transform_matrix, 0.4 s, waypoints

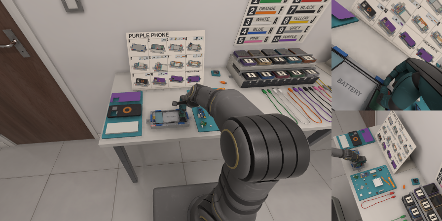R 484 39 31, -4 17 -98, 100 -6 -5, 0, tips 14 29 91, 16 45 92, 6 36 58. Base. Head -5 48. Camera 18 152 556, 67 -6 -74, -9 -100 0
matrix: 0.067 0.997 -0.040 0.484 0.983 -0.059 0.174 0.039 0.171 -0.051 -0.984 0.031; gripper: 0.000; thumb: 0.014 0.029 0.091; index: 0.016 0.045 0.092; middle: 0.006 0.036 0.058
base: 0.000 0.000 0.000
head: -0.086 0.838

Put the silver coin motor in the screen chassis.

matrix: 0.067 0.997 -0.034 0.485 0.983 -0.060 0.173 0.040 0.171 -0.045 -0.984 0.027; thumb: 0.015 0.031 0.090; index: 0.016 0.043 0.091
head: -0.088 0.837
